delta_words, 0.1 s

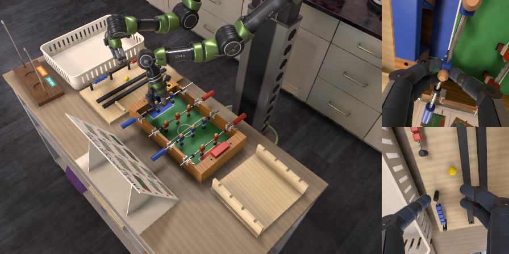R -343 1049 1248, 2 100 -2, 59 -3 -81, 43, tips 0 -30 145, 12 30 146, -12 29 147. L -144 1094 995, -12 99 4, 76 12 -64, 5, tips 0 11 145, 12 -12 146, -12 -10 145. Base. Camera 2056, 1 78 62, 100 -1 0

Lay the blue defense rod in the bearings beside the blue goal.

R right 0 open 1t500501500i500500500m500500500 L left 1 up 3 near 3 tipnear 1 ccw 5 tipleft 2 close 5t500478490i500525486m500515493 B500500500
